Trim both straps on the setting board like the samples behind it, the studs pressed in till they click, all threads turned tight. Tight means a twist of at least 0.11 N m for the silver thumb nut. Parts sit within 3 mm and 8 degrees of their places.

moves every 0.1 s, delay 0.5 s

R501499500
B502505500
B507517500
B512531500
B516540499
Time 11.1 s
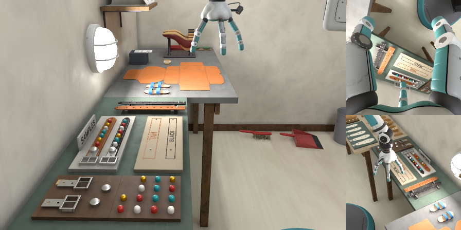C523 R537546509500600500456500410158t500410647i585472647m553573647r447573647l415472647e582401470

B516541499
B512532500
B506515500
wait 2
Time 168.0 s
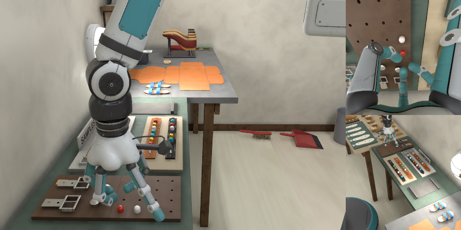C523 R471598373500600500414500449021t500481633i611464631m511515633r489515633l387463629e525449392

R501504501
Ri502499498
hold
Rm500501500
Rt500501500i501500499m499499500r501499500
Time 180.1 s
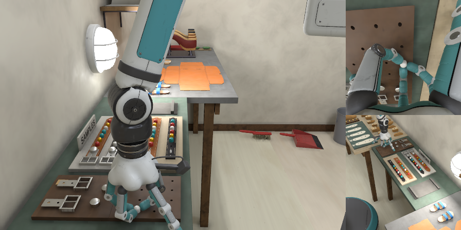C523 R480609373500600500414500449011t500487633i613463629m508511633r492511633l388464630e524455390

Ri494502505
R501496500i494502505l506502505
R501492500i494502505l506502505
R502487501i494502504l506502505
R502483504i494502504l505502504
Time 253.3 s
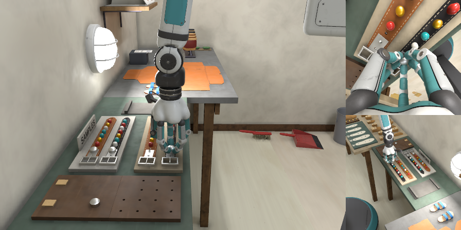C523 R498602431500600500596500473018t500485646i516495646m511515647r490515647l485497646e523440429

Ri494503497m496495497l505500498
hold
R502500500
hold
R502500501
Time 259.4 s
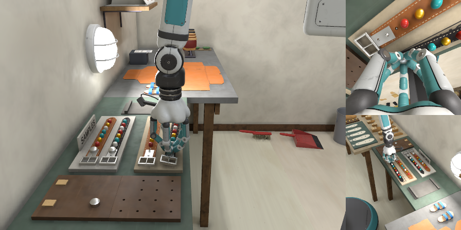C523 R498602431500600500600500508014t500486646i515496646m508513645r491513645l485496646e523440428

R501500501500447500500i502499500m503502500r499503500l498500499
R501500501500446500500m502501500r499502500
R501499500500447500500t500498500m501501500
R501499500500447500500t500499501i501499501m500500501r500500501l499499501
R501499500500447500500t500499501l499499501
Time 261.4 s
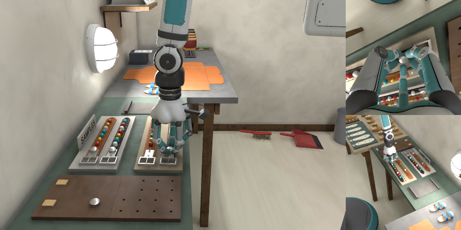C523 R498602431500600500403500475026t500479647i520494647m512517647r487517647l480494647e523440429

R501499500501447500500
R501499500500447500500
R501499501500447500500
R501500501500447500500
R501501500500452500500
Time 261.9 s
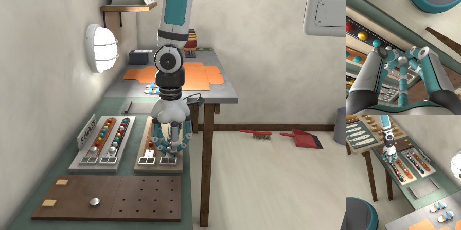C523 R498602431500600500468500405026t500479647i520494647m512517647r487517647l480494647e523440429

R501500500500471500500
R501499500500490500500
hold
hold
hold
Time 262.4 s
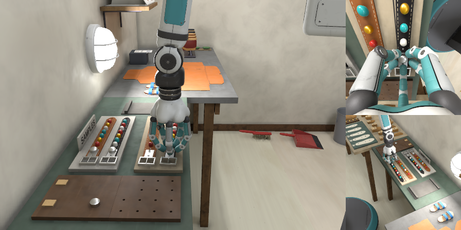C523 R498602431500600500562500421026t500479647i520494647m512517647r487517647l480494647e523440429

Ri499500500
Rt500504500i496501500m497497500r502497500l504501500
R502499501500503501500t500505500i495502500m497496500r503496500l505501500
R502499501500508501500t500505500i495502500m497496500r503496500l505502500
R501499500500516500500t500501500i494502500m497495500r503495500l501500500
R501500500500531500500i499500499m497495499r503495499
R502501500499545500500t500505497i493502496m496495497r503495497l507502496
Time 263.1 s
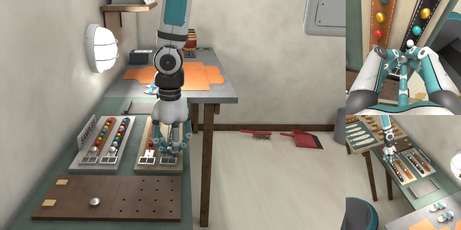C523 R498602431500600500580500440026t500480647i519494647m512517647r487517647l480494647e523441428

R501502501499552500500t500512493i485505490m491489491r508489491l516505491
R501502501500554500500t500518490i478508485m487484486r513483486l523507485
R501501501500554500500i478507485m487483485r513482485l524506485
R502501500500554500500r512482487l523505486
R502504501500554500500t500508496i485504492m492489492r508488492l515504492
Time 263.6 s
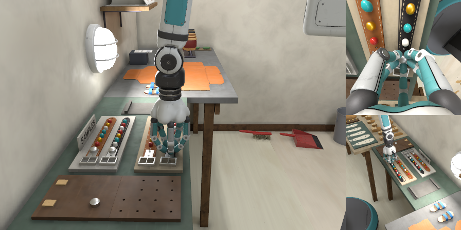C523 R498602431500600500554500416018t500482647i516494648m509512648r490513648l482495647e523440428

R502504501500553500500i484505491m491488491r508488491l516505491
R502504501499553500500t500508495i483505490m490487490r509487490l517505490
R502504501499554500500t500509494i482505488m489486489r509486489l518505488
R502504501499554500500t500510494i481505487m489485488r510485488l519505488
R502504501500554500500
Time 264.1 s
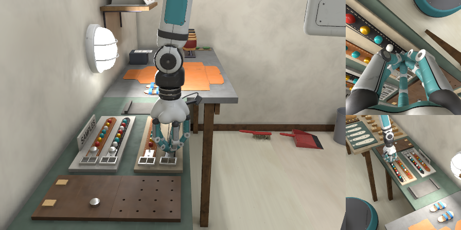C523 R497602431500600500450500413008t500490644i512497645m507510645r493511645l487496645e523440428

R502504501500554500500
R502504501499554500500
R503504501499554500500
R503504501500554500500
R503504500500553500500
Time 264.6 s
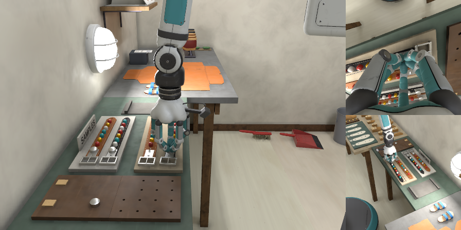C523 R497601431500600500401500484008t500490644i512497645m508510645r493511645l487497645e523440429

R503504500500553500500
R503504501500554500500
R503504500499554500500
R503504500499554500500
R503504500500554500500
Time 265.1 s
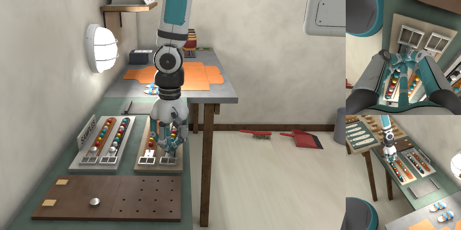C523 R497602431500600500440500580008t500490644i512497645m508510645r493511645l487497645e523440429

R503504500500554500500
R503504500500553500500
R503504500500553500500
R502503500500554500500
R502503500500553500500
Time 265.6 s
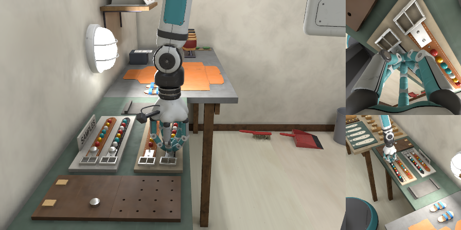C523 R497602431500600500526500597008t500490644i512497645m508510645r493511645l487496645e523440429

R502503500500538500500
R502503500500517500500
hold
hold
R502502500500499500500t500509494r510485489l518505488
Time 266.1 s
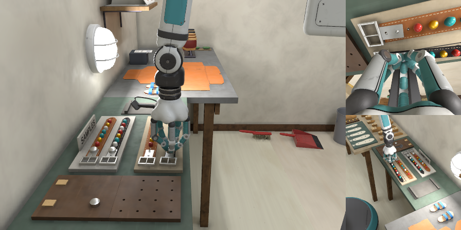C523 R497602431500600500595500531008t500490644i512497645m508510645r493511645l487496645e523440429

R502501500500497500500t500504497i489503493m493492493r505491494l511503493
R502500500500491500500t500495501i501499499m501501499r499501499l500499499
R502500500500483500500t500490503i507497502m505507502r495506502l493497502
R502500500500469500500t500489503i508496502m506508503r494507503l492498502
R502500500500456500500t500490503i509496503m505506503r495506503l491498503
R501500501500449500500t500496501i506497501m502503501r498503501l495499501
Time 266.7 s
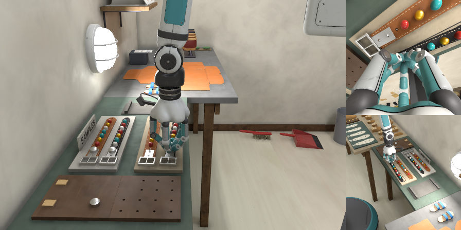C523 R497602431500600500600500508008t500490644i512497645m507510645r493511645l487496645e523440429

R500500501500448500500t500499500i502500500l499500500
R501499500500448500500t500502500i499501500
R501499500500448500500i499501500
R501499500500448500500t500501500
R501499501500448500500
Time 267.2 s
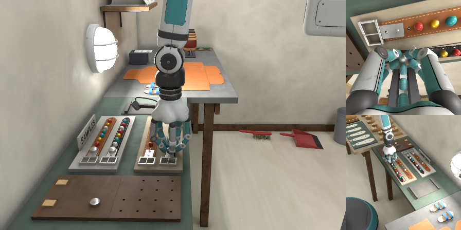C523 R498602431500600500587500550025t500479647i519494647m512516647r488516647l481494647e523440429

R501499501500448500500
R501499501500448500500
R501499500500448500500
R502499500500448500500
R502499500500448500500
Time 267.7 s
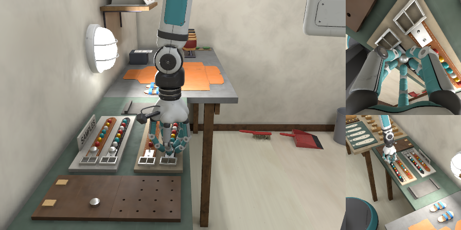C523 R498602431500600500498500600026t500479647i521493647m512517647r488517647l479494647e523440429

R501500500500448500500
R501500500500448500500
R501499501500448500500
R501499501500448500500
R501499500500448500500
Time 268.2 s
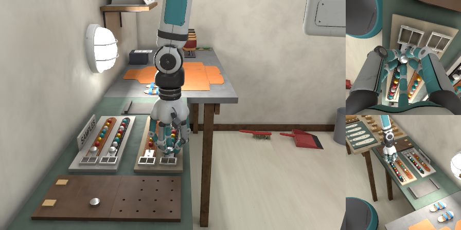C523 R498602431500600500422500563026t500479647i521493647m512517647r488517647l479494647e523440429

R501499500500448500500
R501499500500448500500
R501499501500448501500
R501499501500448501500
R501499500500448500500
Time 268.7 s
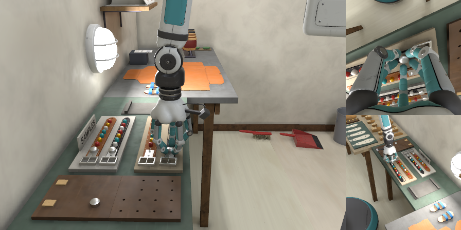C523 R498602431500600500404500471026t500479647i521493647m512517647r488517647l479494647e523440429

R501499500501448500500
R502499500500448500500
R502499500500448500500
R501500501500448500500
R501501501500452500500
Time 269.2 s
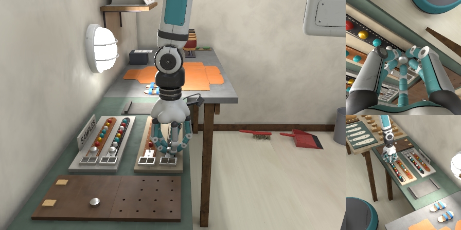C523 R498602431500600500469500405026t500479647i521493647m512517647r488517647l479494647e523440429

R501500501500470500500
R501499500500489501500
hold
hold
hold
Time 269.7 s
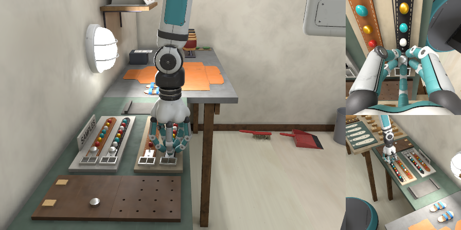C523 R498602431500600500561500421026t500479647i521493647m512517647r488517647l479494647e523440429

hold
hold
hold
R500499500
hold
hold
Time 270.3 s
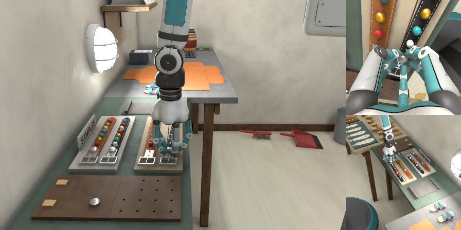C523 R498602431500600500580500440026t500479647i521493647m512517647r488517647l479494647e523441429

hold
R502499500500501500500t500504500i496501500m498497500r502497500l504501500
R502499500500503500500t500506500i494502500m497496500r503496500l505501500
R501499501500508500500m497496500r503496500l505501500
R501499501500516500500t500501500i494502500m497496500r503496500l505502500
R501500500500531500500t500502499i498501499m499499499r501499499l502500499
R501501500500545500500t500508496i490503494m494492495r505492495l510503495
R501502500500552500500t500514492i482506488m489486489r510485489l517505489
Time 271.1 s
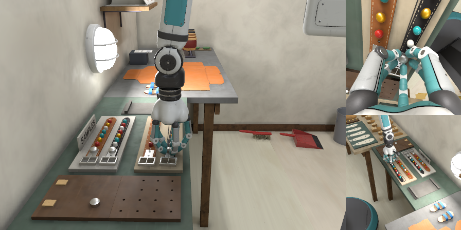C523 R498602431500600500579500439024t500481647i519494647m512516647r488516647l481494647e523441429

R502502500499553500500t500518490i477508484m486481485r513481485l523507485
R502501500499553500500i478508485r512481486
R501502500500554500500t500514492i481507487m488485488r510485489l519505488
R501504500500554500500t500507496i486505492m492489492r507489493l513504492
R501504501500554500500t500508495i485506491m491488491r508488492l514505491
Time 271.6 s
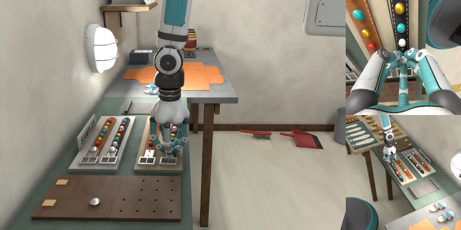C523 R497602431500600500536500407017t500484647i515495647m510513647r491514646l484495647e523441428

R501504501500554500500i484506490m490487490r509487491l515505490
R502504500500553500500t500510494i483506489m489486489r509486490l516505489
R502504500499553500500i482507488r510485489l517506488
R502504501499554500500t500511493m488485488l518506488
R502504501500554500500
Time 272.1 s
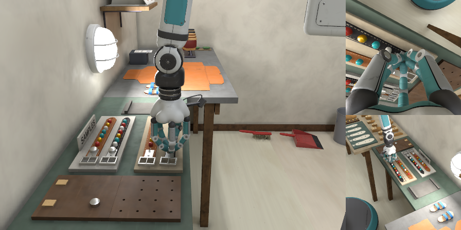C523 R497602431500600500442500419008t500490644i512495645m508510645r493511644l488496645e523440428

R502504500500553500500
R502504500500553500500
R502504501500554500500
R502504500499554500500
R502504500499553500500
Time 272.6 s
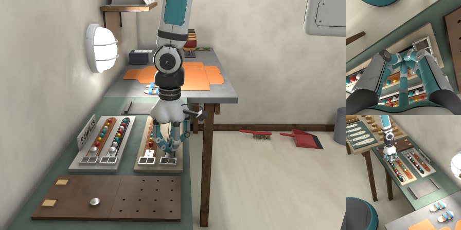C523 R497602431500600500400500505008t500490644i512495645m508510645r493510644l488496645e523440429

R502504500500553500500
R502504500500554500500
R502504500499554500500
R502504500499553500500
R502504500500553500500
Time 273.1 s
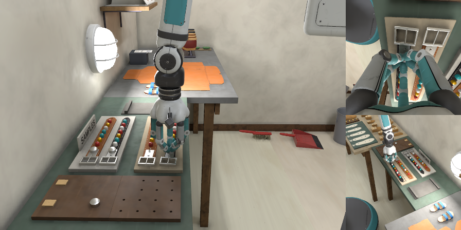C523 R497602431500600500449500586008t500489644i512495645m508510645r493510644l488496645e523440429

R502504500500554500500
R502504500500554500500
R502503500500554500500
R502503500499553500500
R502502500499537501500
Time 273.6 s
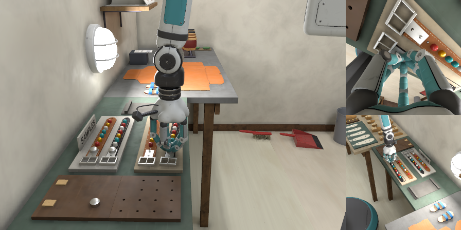C523 R497602431500600500544500590008t500489644i512495645m508510645r493510644l488496645e523440429

R502502500500516501500
R501502500500504500500
hold
hold
R502502500500498500500i481507487r510485488
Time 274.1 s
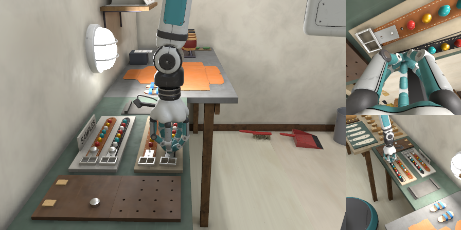C523 R497602431500600500599500515008t500490644i512495645m508510645r493510644l488496645e523440429

R502501500500496500500t500508495i485506490m491488490r508488491l515505490
R502500500500491500500t500500499i495502496m497497496r502496497l505502496
R502500501500484501500t500492502i506499501m503505501r496505501l495499501
R502500501500469501500t500489502i508498502m505507502r494507502l492498502
R502500500500456500500t500489503i510498503m505508503r494508503l491498503
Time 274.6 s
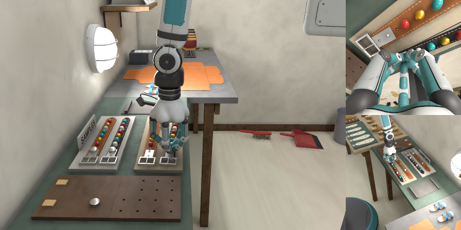C523 R497602431500600500600500507008t500490644i512495645m508510645r493510644l488496645e523440429

R501500500500449500500i506498502m503505502r496505502l492498502
R501499500500448500500t500499501m501502501r499502501l497499501
R501499501500448500500t500501500i500500499l500499500
R501499501500449500500i499500500l501500500
R501499501500449500500
